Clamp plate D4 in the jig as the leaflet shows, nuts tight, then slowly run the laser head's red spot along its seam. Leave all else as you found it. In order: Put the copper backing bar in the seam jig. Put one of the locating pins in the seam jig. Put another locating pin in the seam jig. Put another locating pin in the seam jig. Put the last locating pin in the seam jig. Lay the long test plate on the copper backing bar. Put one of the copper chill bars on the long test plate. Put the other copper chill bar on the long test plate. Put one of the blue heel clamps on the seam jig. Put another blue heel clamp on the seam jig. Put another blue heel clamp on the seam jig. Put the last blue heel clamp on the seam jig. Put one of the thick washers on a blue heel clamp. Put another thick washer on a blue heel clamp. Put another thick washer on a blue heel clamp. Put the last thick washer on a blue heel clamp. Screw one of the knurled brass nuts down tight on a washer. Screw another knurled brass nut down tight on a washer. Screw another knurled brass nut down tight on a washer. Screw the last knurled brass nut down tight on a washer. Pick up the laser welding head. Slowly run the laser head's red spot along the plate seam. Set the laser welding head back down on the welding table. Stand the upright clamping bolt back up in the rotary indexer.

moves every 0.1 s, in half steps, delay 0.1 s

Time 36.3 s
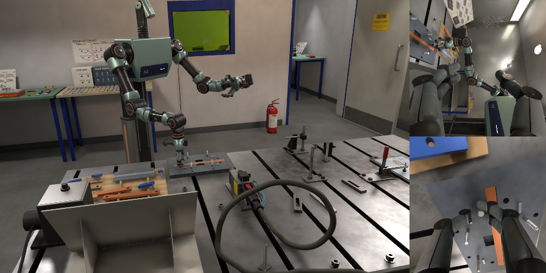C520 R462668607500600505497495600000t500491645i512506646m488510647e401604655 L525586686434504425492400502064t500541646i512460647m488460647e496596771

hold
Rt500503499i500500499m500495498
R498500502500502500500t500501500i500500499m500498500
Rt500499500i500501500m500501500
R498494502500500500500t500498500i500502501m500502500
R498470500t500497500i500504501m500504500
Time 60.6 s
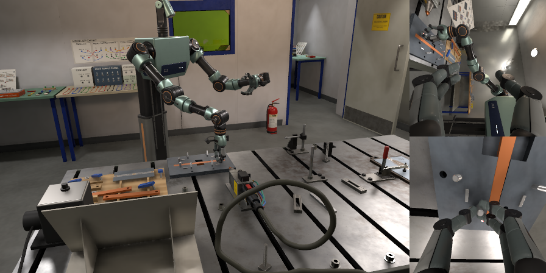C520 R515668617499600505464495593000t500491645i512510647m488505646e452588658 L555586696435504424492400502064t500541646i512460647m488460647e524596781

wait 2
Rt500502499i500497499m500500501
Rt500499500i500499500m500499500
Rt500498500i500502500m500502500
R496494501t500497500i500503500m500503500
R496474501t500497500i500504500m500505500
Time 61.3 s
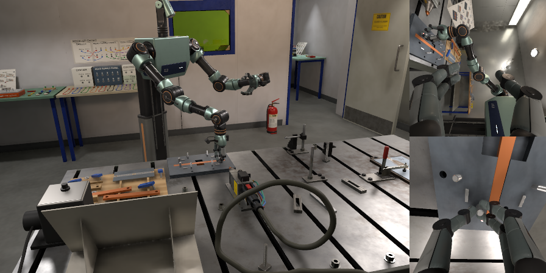C520 R515668618499600505464495593002t500489645i512511647m488505646e452588658 L555586696435504424492400502064t500541646i512460647m488460647e524596781

R498450502t500493500i500508500m500512500
R498438502t500491500i500509500m500516500
R498440502i500506500m500511500
R496464501
Rm500501500
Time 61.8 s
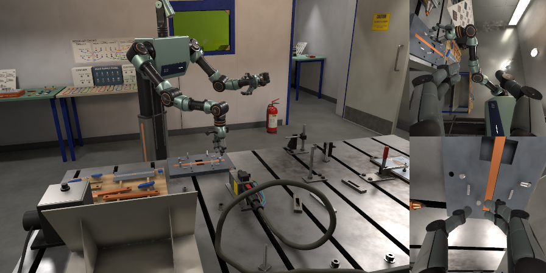C520 R515656618499600505464495593023t500480645i512520647m488520646e450591660 L555586696435504424492400502064t500541646i512460647m488460647e524596781

R498498502
hold
hold
hold
B497497500
B490488499
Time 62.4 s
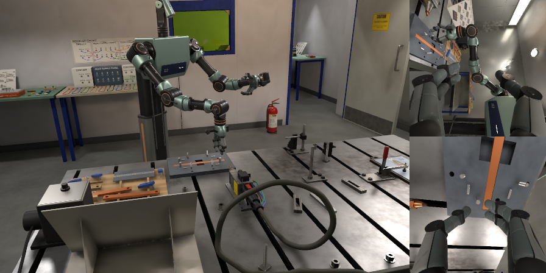C520 R515656618499600505464495593024t500479645i512520647m488520646e450591660 L555586696435504424492400502064t500541646i512460647m488460647e524596781

B479476499
B470466498
B465461497
B467462497
B473469498
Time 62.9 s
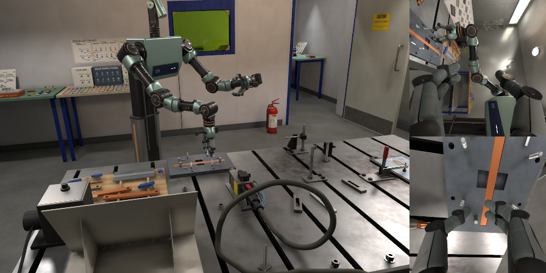C520 R497656614499600505464495593024t500479645i512520647m488520646e432592657 L538586692435504424492400502064t500541646i512460647m488460647e507597777

B483481499
hold
hold
hold
hold
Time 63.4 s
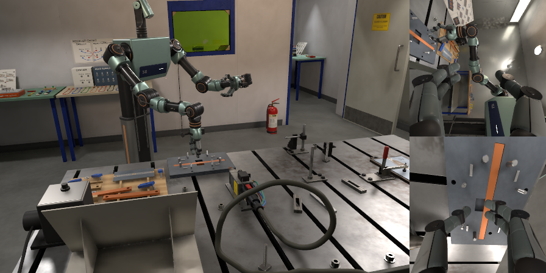C520 R485656611499600505465495593024t500479645i512520647m488520646e421590654 L526586689435504424492400502064t500541646i512460647m488460647e496596773

hold
hold
hold
hold
hold
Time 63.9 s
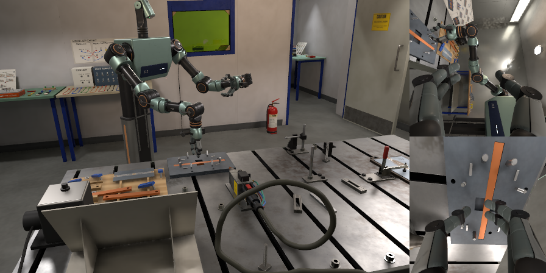C520 R485655611499600505465495593024t500479645i512520647m488520646e421591654 L525586689435504425492400502064t500541646i512460647m488460647e496596774

hold
R450498483500508500500
R402498465498516500500
R377498455498520500500
R373498453500522500500
